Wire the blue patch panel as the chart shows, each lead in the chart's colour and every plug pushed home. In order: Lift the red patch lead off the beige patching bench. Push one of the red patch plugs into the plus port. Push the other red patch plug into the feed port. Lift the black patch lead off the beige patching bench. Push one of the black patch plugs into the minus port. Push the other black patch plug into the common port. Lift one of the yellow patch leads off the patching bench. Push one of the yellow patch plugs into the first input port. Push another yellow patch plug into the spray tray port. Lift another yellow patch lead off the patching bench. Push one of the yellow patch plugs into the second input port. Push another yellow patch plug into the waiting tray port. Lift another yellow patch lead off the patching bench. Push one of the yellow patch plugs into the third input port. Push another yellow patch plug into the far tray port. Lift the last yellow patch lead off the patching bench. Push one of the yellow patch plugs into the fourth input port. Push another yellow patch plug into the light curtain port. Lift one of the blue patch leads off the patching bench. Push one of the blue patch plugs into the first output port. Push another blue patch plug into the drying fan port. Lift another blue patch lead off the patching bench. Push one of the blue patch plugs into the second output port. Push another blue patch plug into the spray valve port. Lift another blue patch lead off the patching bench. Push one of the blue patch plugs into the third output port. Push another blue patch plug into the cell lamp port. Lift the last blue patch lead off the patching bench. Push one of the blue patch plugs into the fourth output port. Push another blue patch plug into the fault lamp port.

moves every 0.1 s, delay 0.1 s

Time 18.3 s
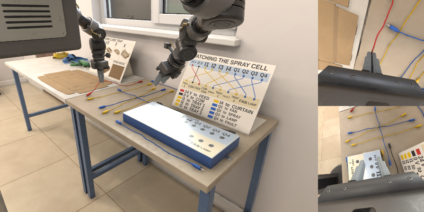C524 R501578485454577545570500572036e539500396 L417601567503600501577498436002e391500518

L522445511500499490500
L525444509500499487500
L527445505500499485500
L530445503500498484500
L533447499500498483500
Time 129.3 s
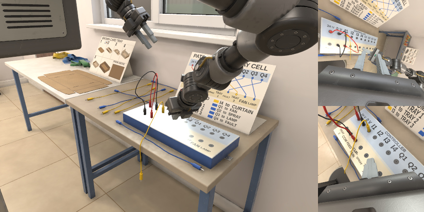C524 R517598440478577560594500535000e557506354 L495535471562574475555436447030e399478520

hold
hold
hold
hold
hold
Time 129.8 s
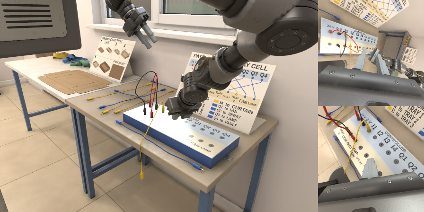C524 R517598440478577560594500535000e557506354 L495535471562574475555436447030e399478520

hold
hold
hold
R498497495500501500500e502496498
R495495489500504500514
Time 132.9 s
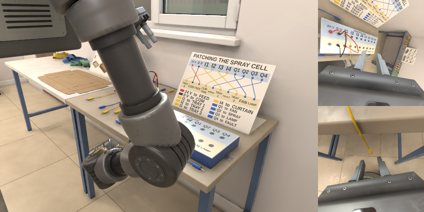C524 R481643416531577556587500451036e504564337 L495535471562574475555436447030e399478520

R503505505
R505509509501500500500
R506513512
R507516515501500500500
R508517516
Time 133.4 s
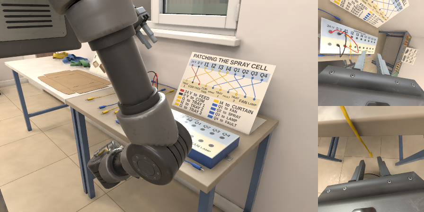C524 R483648420531576557587501451036e503564339 L495535471562574475555436447030e399478520

R507517514e495501514
R506514512
R504510507
R502506504
R502503501
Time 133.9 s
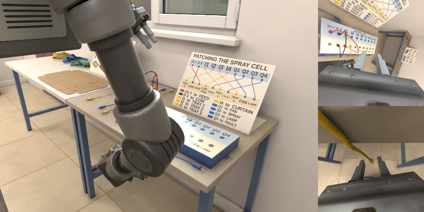C524 R486655426531576557587501451036e499565346 L495535471562574475555436447030e399478520

hold
hold
hold
R500500500500500500464
hold
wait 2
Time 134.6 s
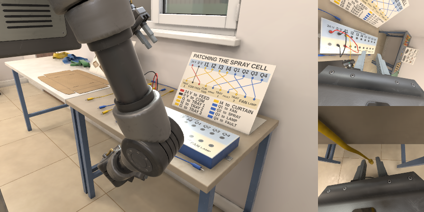C524 R487655426531576557587501451021e499565346 L495535471562574475555436447030e399478520

hold
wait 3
R497497498
R495493495
R491487491
R489482488
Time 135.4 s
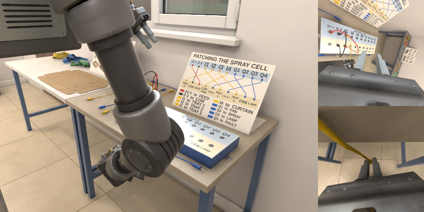C524 R485654426531576557587501451011e500565345 L495535471562574475555436447030e399478520

R485476485
R485471484500499500500e509497490
R486466485500498500500e512495492
R490462488501497499500e513495494
R493457491501496499500e514494495
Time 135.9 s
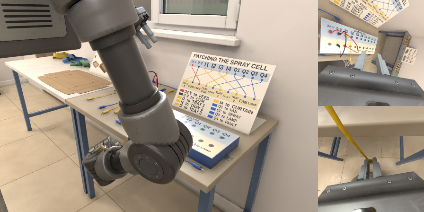C524 R479641418530576557588501452011e504564339 L495535471562574475555436447030e399478520

R496454494500495499500e516493497
R500452497500494500500e517492499
R501452498500493500500e512495493
R504453500500492499500e504498482
R505453501500491499500e498499474
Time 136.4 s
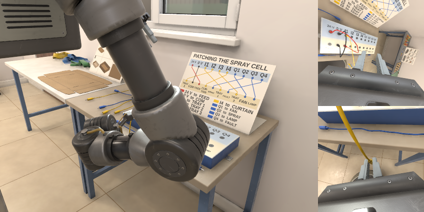C524 R477616415523577560593501463011e512560335 L495535471562574475555436447030e399478520

R511454503501489499500e512492477
R515458506501487499500
R517467509501486499500
R517477510501486500500
R518483508500486500500
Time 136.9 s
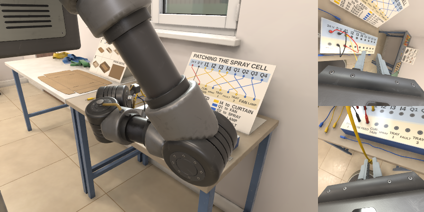C524 R482597417513576564598500480011e523553330 L495535471562574475555436447030e399478520

R520486507499485501500
R524489508499483501500
R529494510498482501500
R532498513498482500500e527449515
R534501517498485500500
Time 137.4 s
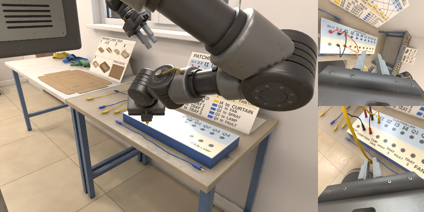C524 R493590422495575566600500507011e551523338 L495535471562574475555436447030e399478520

R534504521498488500500
R530509522499491500500
R528511524
R524513522500498500500
R521512521500499500500
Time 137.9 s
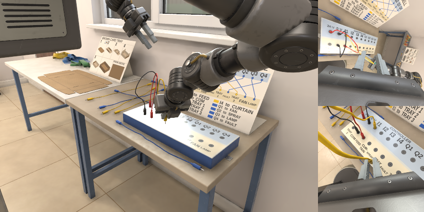C524 R509593433483577562596500526011e556511344 L495535471562574475555436447030e399478520

R516510516
R510506511
R506503505e500499506
hold
R500500500
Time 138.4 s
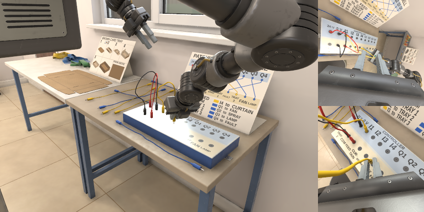C524 R517598440482577562596500527011e555511349 L495535471562574475555436447030e399478520

hold
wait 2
R500501500
R500503499
R499505499
R499507498
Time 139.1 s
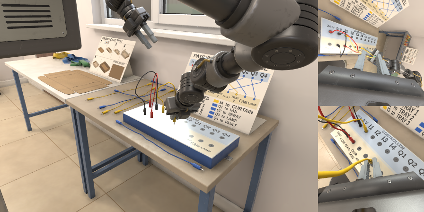C524 R517598440482577562596500527011e555512349 L495535471562574475555436447030e399478520

R500508499
R501510499
R500510500
R499511500
R499510500
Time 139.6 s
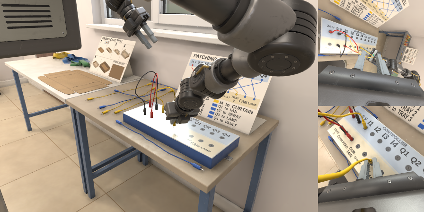C524 R517603439483576562596500527011e554515349 L495535471562574475555436447030e399478520

R499509500
R499509500499500500500
R499509500
hold
hold
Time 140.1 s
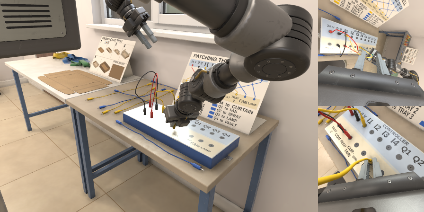C524 R517605439483576562596500527011e553517349 L495535471562574475555436447030e399478520

R499504500
R499502500499499500515
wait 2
R500500500
R500499499
hold
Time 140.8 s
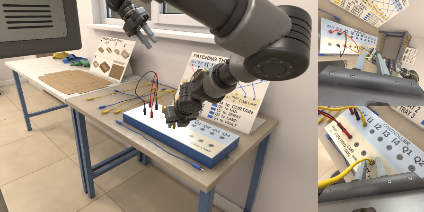C524 R516606440482577562596500528026e553517350 L495535471562574475555436447030e399478520

hold
hold
R501496497 L496503505501500501500
R502491493 L492506512502500503500
R504483487e508485487 L486511522504499506500
R505476482 L481516531506499509500
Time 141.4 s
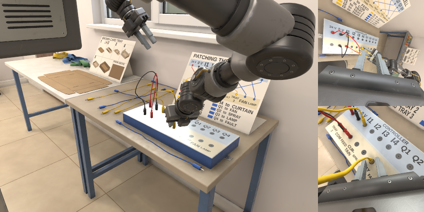C524 R517604438482577562596500528026e554515348 L494536473561575476556437446030e398478520

R506467477 L475522539508498511500
R507461472500499500500 L472527544509498513500
R507454473500497500500 L471532543509499514500
R506450476500495500500e510461471 L473535542508499514500e501498500
R505446482500492501500 L475541538508499515500
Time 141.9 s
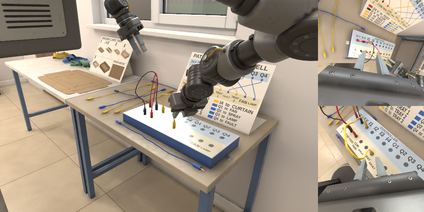C524 R520587426482577561596500529026e559503334 L482548492545588488568457440030e394476521

R504445489499490501500 L478544534507500515500
R505445499499488500500 L480550527506500515500
R506449508500486500500 L484553522504500515504
R510457520500485500500e504470519 L487555516503501514500
R514465531500485501500e503473530 L490555511503501514497
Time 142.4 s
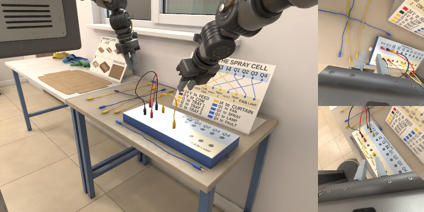C524 R523559422471577557589499545026e562484327 L471571508521598498576482437034e400482519

R517476543500485501500 L493551507502501512500
R518487548499486500500 L496544504501501510500
R517498551500487500500 L498531502501501507500
R515507550500487500500 L498521500501501504500
R510520542500487500500 L499509500
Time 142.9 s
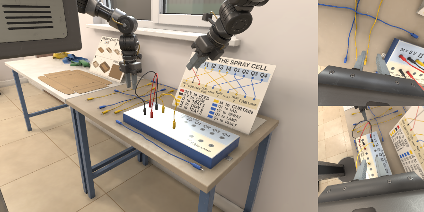C524 R532550445456576547573501568026e561476355 L467596512501600500576499435031e415495512

R503530534500487499503 L499503499
R494541526500489499500 L500500499500500500500
R488546520501491499508e483523538
R484546514501494499500
R483539512501496500500
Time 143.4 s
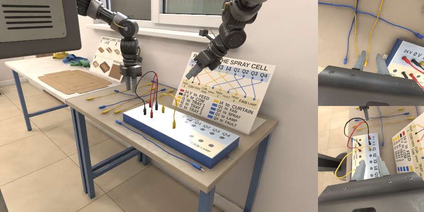C524 R531565460448577538559501581034e555484375 L467598512500600500576500435031e416496511

R485528508500499500500
R489517506 L500499500
R495508503
R498503501500500499505
hold
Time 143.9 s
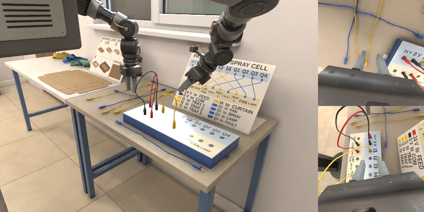C524 R525578464447576536556500583034e550492383 L467597512500600500576500435031e416495511

R500500500500500500500
R500500500500500500497
hold
hold
hold
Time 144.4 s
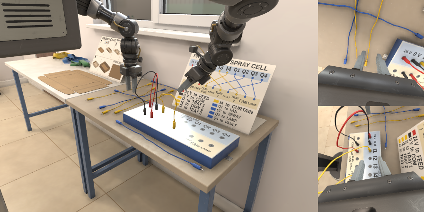C524 R525578464447577536556500583036e550492383 L467597512500600500576500435031e416495511

L500505501500499500500
L500510502500498500503
L500519504500496500500
L501525506500494500496
L500531506500493500500
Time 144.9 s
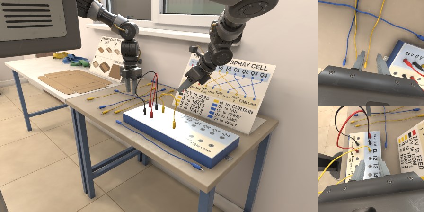C524 R525578464447577536556500583036e550492383 L467601513500600500578500437034e417498510

L501532507500494500492
L501529505500495500500
L500523504501497500500
L500517502501498500500
L500512501
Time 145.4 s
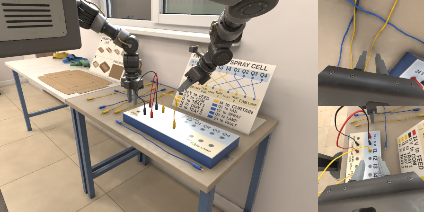C524 R525578464447577536556500583036e550492383 L467617516499600500584501445026e421510503

L500508500
L500505501
hold
hold
hold
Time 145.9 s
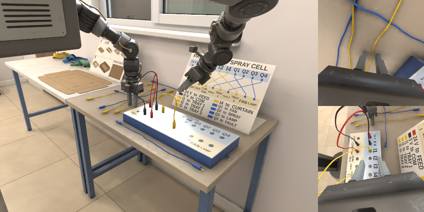C524 R525578464447577536556500583036e550492383 L468620516500600500584500446026e422512502

L500502500500500500474
hold
hold
hold
hold
hold
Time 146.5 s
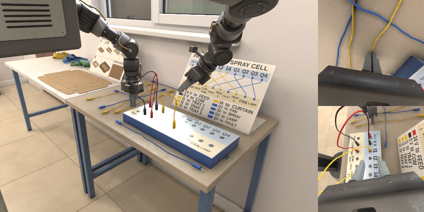C524 R525578464447577536556500583036e550492383 L468620516500600500584500446002e422512502

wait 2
L500498500
L500493501
L503483503
L506473505
L511465508500500499500
L516461511500500498500
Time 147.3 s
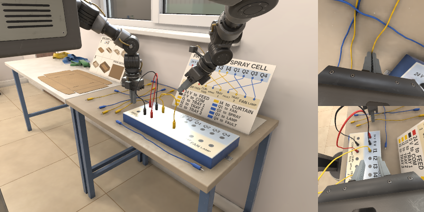C524 R525578464447577536556500583036e550492383 L469612517500600500584500446002e421506505

L522459515500500497500
L526461519500500496500
L530462521500500494500
L532465522501501493500
L533464524502501491500
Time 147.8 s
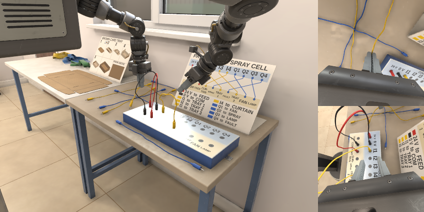C524 R525578464447577536556500583036e550492383 L480594525506600500584495446002e425496506

L533465524501501491500
L531464525501500490500
L529463525501501489500
L525461526502501488500
L523458526502501487500
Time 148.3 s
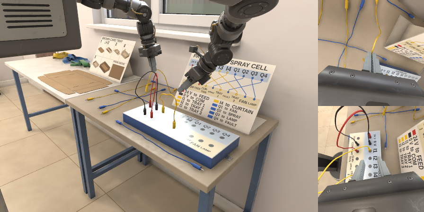C524 R525578464447577536556500583036e550492383 L496576537522597502581482444002e432488503

L519457525501501486500
L517455525501502486500
L513453520500503486500
L510452514499504487500
L505452506498505489500
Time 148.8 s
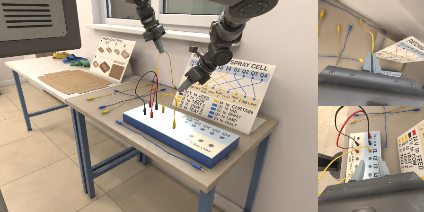C524 R525578464447577536556500583036e550492383 L506551550546589502572464441002e427477507

L501453497497506491500
L496454488496508493500
L492457481495509495500e474475511
L489460475494510498500e477473509
L488463471494510499500
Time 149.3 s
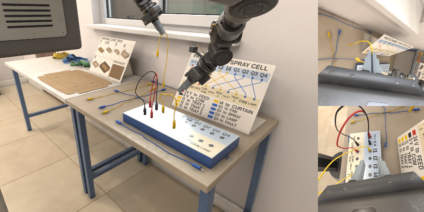C524 R525578464447577536556500583036e550492383 L506530547557582492560452436002e417468513

L489465467494510500500
L490468464494510500500
L493471460493511500500
L496474459493512500500
L500477456494512501500
